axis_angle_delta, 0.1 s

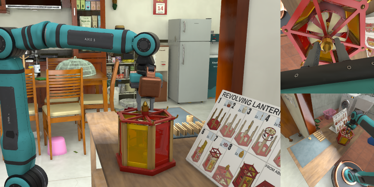R 493 -278 214, -1 0 -100, 98 -18 -1, 35. Camera 124 -1265 491, 33 92 -21, 94 -33 1

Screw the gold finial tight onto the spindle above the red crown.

position: -0.1 0.1 0.1; rotation: 0.00 -0.01 1.00 39.0
